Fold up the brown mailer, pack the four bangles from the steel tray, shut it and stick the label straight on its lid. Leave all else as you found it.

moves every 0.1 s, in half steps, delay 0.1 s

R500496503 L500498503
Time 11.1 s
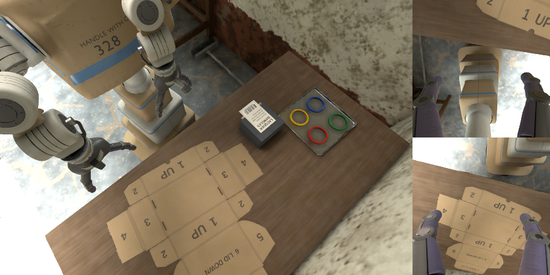C568 R434638282500600500563500578126t500426646i500574647e384551272 L471650343500600500437500422126t500575646i500426647e502564384

B499497497
R499498504 B495488491
B490477483
L492496501 B485467475
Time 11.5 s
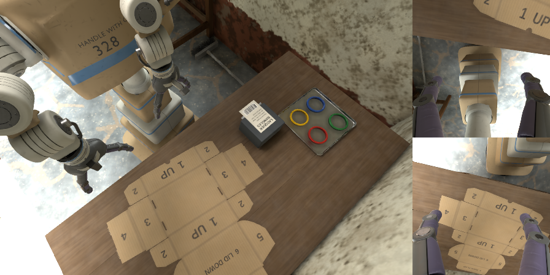C568 R431638281499600500564500577126t500426646i500574647e381551272 L469650341500600500436500423126t500575646i500426647e500564382

R491498498 B481459468
B479455464
B479454464
B480458467
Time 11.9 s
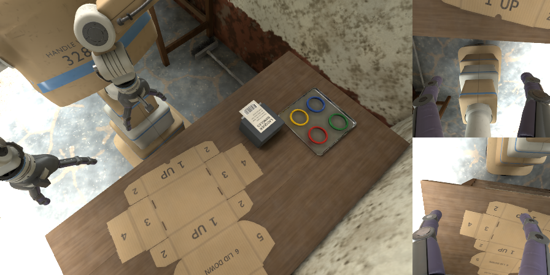C568 R403638272500600500571500570126t500426646i500574647e355551268 L446650328500600500429500430126t500575646i500426647e484564368

B483464472
B487472478
B493483486
hold
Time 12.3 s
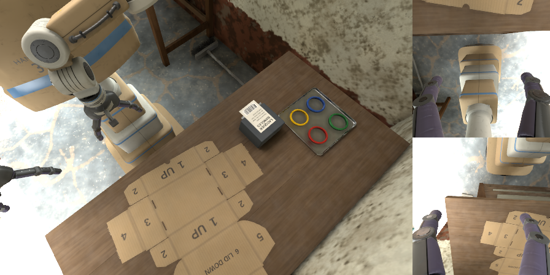C568 R379638267500600500576500565126t500426646i500574647e329551267 L427650320500600500424501435126t500575646i500426647e466564355

hold
hold
hold
hold
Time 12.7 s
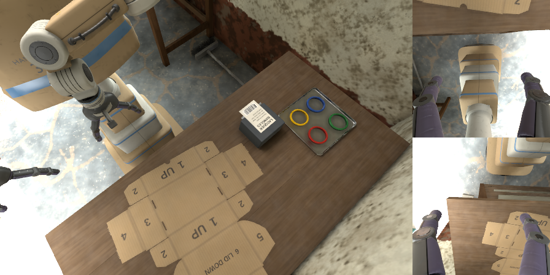C568 R380638267500600500576500565126t500426646i500574647e328551267 L427650320500600500424500435126t500575646i500426647e465564354

hold
hold
hold
hold
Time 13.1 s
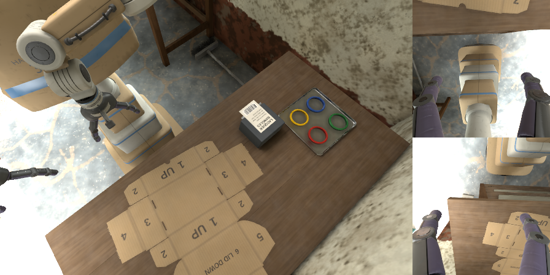C568 R380638267500600500576500565126t500426646i500574647e328551267 L427650320500600500424500435126t500575646i500426647e465564354

hold
hold
R500496503 L500496503
Re500506503 Le499504502
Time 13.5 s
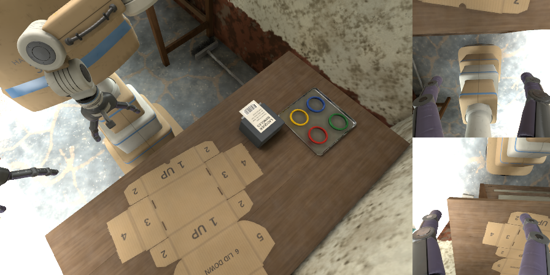C568 R380638267500600500576500565126t500426646i500574647e328551267 L427650320500600500424500435126t500575646i500426647e465564354

Re498512506 Le499508504
R499496504e495518509 Le498512506
Re495520509 Le497514508
Re497522510 Le497516508
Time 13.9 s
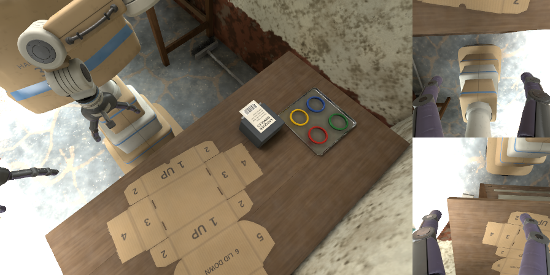C568 R380638267500600500576500565126t500426646i500574647e327554268 L427650320500600500424500435126t500575646i500426647e465566355

Re498522512 Le495518509
Re500524513 Le494518508
Re500522510 Le494516508
Re501520508 Le495514506
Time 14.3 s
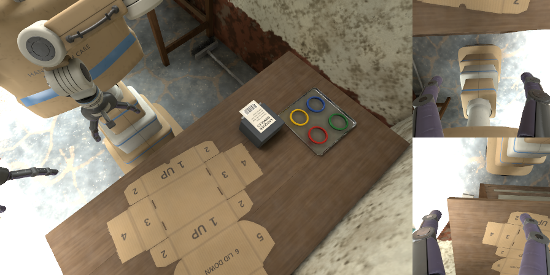C568 R380638267500600500576500565126t500426646i500574647e326559271 L427650320500600500424500435126t500575646i500426647e464569357

R500498503e502514507 L500498503e495512503
R500500503e503510505 Le496510502
Re504506501
hold
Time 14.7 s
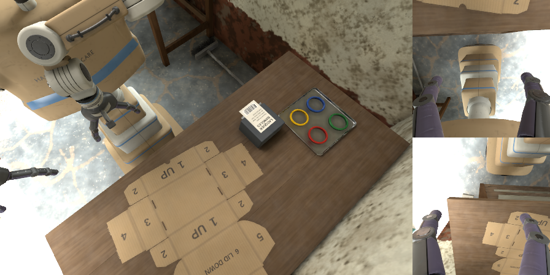C568 R380638267500600500576500565126t500426646i500574647e326561272 L427649320500600500424500435126t500575646i500426647e464571358

hold
hold
R511504496497500498500t500505500i500494500 L518504497494486501500t500495500i500506500e518500507
R527512486495502496500t500512500i500488500 L540508488489470504500t500488500i500512500e538496517
R544522474493502492500t500511500i500489500 L569512481482450506500t500488500i500511500e560494530
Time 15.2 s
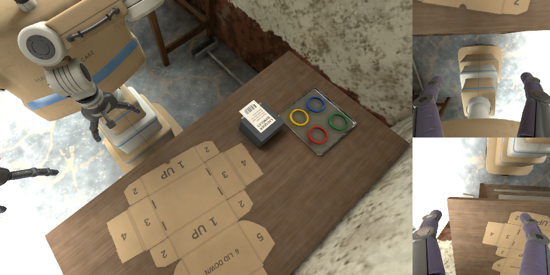C568 R380639267501600500576500565126t500427646i500572647e326561272 L428650319500600499426499433126t500573646i500428647e465571359

R557530467490504490500t500509499i500490499 L588514473477436507500t500490500i500511500e572504535
R560532463489504488500t500507500i500489500 L593516470474430507500t500493500i500511500
R561532462487504487500t500506500i500489500 L592518468474428507500t500495500i500511500
R560532461487502487500t500506500i500488500 L592518468474426507500t500495500i500511500
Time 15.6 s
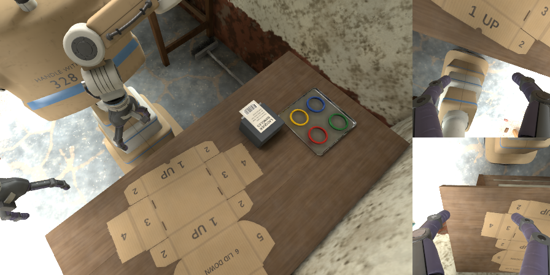C568 R391645260506600494578499563099t500441646i500557647e333564269 L444653313499599484459485410099t500559646i500443647e479571365

R558532462489504488500t500507500i500489500 L592516468474428507500t500494500i500511500
R560532463489504488500t500507500i500489500 L593516467474428507500t500493500i500511500
R561532462487504487500t500508500i500488500 L592518468474428507500t500492500i500511500
R561532462487502487500t500508500i500488500e543524491 L592518468473428509500t500492500i500512500
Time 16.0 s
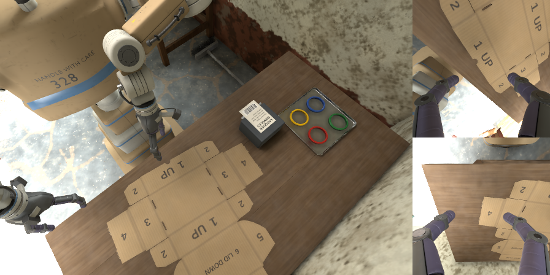C568 R403652251513598487579498561077t500449646i500543647e342568266 L463657305506594467510467406078t500551646i500456647e490578370

R561532462487504487500t500508500i500488500e545526492 L594518465471428510500t500492500i500512500
R562532460487504487500t500508500i500488500e546528493 L594520465468434518500t500492500i500512500
R562532460487504487500t500511500i500494500e546532493 L594524465466438527500t500491500i500506500
R562532460487502487500t500512500i500494500e545534495 L597526465463440534500t500488500i500506500
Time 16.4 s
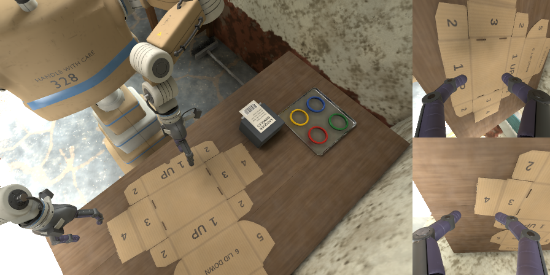C568 R416659242520596479581496559053t500459646i500529647e351573264 L483661297517588455555454430054t500541646i500470647e497586373

R561532462487502487500t500512500e547538496 L596528466460444534500t500488500i500504500
R558532462487504487500t500503499i500493498e544544497 L595528468458446536500t500498499i500503499
R560532461488504486500t500513496i500479492e543554494 L596526466458444536500t500491497i500516495
R562532460488504486500t500505499i500494498e544558497 L596526464457444538500t500495500i500501500
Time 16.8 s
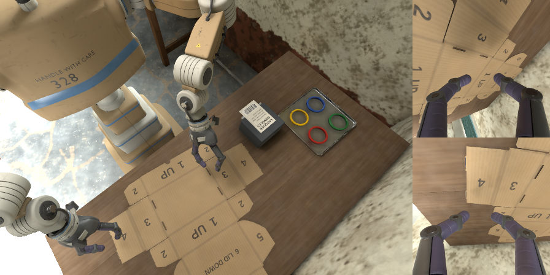C568 R430667232528591470582494558031t500472646i500521646e362583263 L505668288518577439589461477036t500530646i500477646e508602383

R561534459489504488500t500513497i500487496e543560501 L594524462457446538500t500490498i500511497
R554534464489502488500t500497502i500512504e542560502 L593526464458446536500t500499501i500494502
R546534468490502490500t500496502 L590526464460446534500
R532536477493502492500 L575534467463454530500
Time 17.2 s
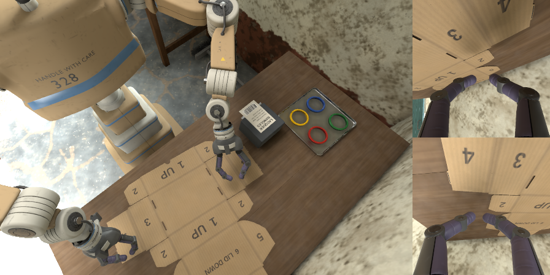C568 R441674225533587464582492556012t500482644i500511643e368592263 L523673281524566429597483518020t500521645i500484645e509613386

R520538485494502495500 L560542473471464523500
R508532493 L534540483482480513500i500498500
R501524498 L510530490
L498516496
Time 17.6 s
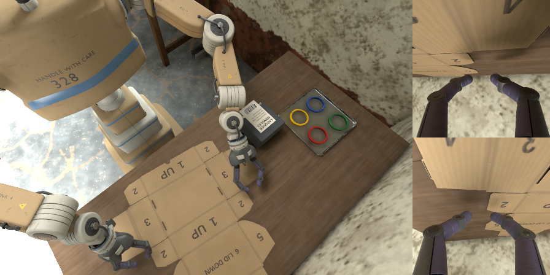C568 R447682221536584460583492556029t500477646i500523646e373600264 L536683275533557425590506544029t500523646i500477647e505625382

R499502502
L494496501
hold
hold
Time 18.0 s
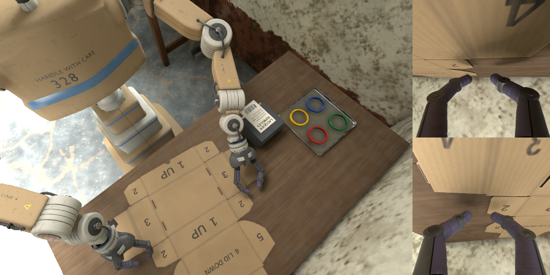C568 R447683221536584460583492556029t500477646i500523646e373601264 L536684275533556424590506543030t500523646i500477646e505626382

hold
R495496503 L496494502
R495494503 L495492503
R495494503
hold
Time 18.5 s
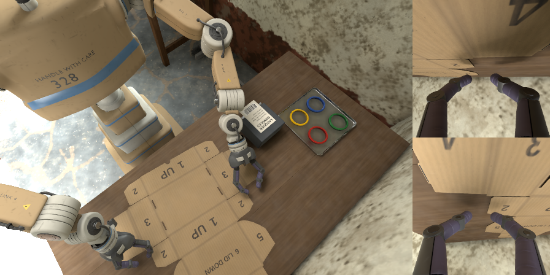C568 R447683221536584460583492556029t500477646i500523646e373600264 L536684275533556424590506543030t500523646i500477646e505626382

hold
R493516505 L495514503
R491532508 L492530507
R487530513 L490532513
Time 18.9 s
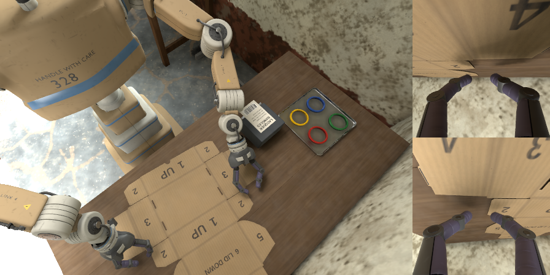C568 R446686221536584460583492556029t500477646i500523646e373602264 L535687275533556424590506543030t500523646i500477646e504628382

R488514516 L486516517
R485504522501498498500 L483504525502498501500
R483500525 L478498531505496504500
R478500531502496501500 L469496542511496506500
